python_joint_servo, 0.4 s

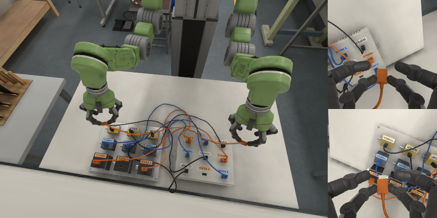R joints 8 38 37 56 98 162 -17, 659 -310 1055, 21 -17 -96, -34 91 -23, 36, tips 18 -26 131, 18 26 131, -18 16 147, -18 -16 146. L joints -5 38 38 56 92 164 -11, 667 199 1059, 23 19 -95, 37 89 27, 36, tips 18 26 130, 18 -26 131, -18 -16 147, -18 16 147. Torso joints 679. Base. Camera 864 -43 1580, -46 -9 -89, -14 99 -3
right.servo_j([0.133, 0.662, 0.652, 0.978, 1.713, 2.834, -0.294])
right.gripper.move(0.036)
right.move_thumb(0.018, -0.026, 0.131)
right.move_index(0.018, 0.026, 0.131)
right.move_middle(-0.018, 0.016, 0.147)
right.move_ring(-0.018, -0.016, 0.146)
left.servo_j([-0.088, 0.658, 0.662, 0.977, 1.609, 2.855, -0.190])
left.gripper.move(0.036)
left.move_thumb(0.018, 0.026, 0.130)
left.move_index(0.018, -0.026, 0.131)
left.move_middle(-0.018, -0.016, 0.147)
left.move_ring(-0.018, 0.016, 0.147)
torso.move(0.679)
base.move(0.000, 0.000, 0.000)

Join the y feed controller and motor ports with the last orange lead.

right.servo_j([0.103, 0.978, 0.128, 1.165, 2.199, 2.411, 0.366])
right.move_middle(-0.018, -0.008, 0.135)
right.move_ring(-0.018, 0.008, 0.135)
left.servo_j([-0.151, 0.960, 0.126, 1.205, 2.053, 2.463, 0.499])
left.move_thumb(0.018, 0.026, 0.131)
left.move_middle(-0.018, 0.008, 0.136)
left.move_ring(-0.018, -0.009, 0.135)
